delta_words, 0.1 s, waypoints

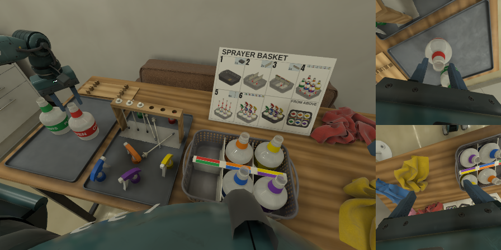R 390 258 163, 0 100 0, -97 0 26, 110. L -409 410 468, -1 100 0, -77 -1 -64, 46. Base. Head 15 48. Camera 1377, 0 74 67, 100 0 0

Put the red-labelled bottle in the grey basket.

R right 0 L down 8 near 1 tipaway 0 close 26 B500500500 E501500
